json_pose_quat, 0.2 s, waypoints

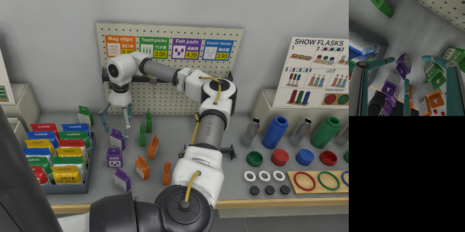R 578 -115 91, -11 9 -99, -17 -98 -7, 86, tips 0 -47 200, 48 28 199, -41 23 199. Base. Camera -147 -108 925, 66 -21 -72, -22 -97 9
{"arm": {"position": [0.578, -0.115, 0.091], "rotation": [0.041, -0.994, 0.085, 0.060], "gripper": 0.086, "thumb": [0.000, -0.047, 0.200], "index": [0.048, 0.028, 0.199], "middle": [-0.041, 0.023, 0.199]}, "base": [0.000, 0.000, 0.000]}

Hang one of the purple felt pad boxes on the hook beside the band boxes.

{"arm": {"position": [0.578, -0.116, 0.065], "rotation": [0.042, -0.994, 0.086, 0.058], "gripper": 0.087, "index": [0.048, 0.027, 0.199]}}
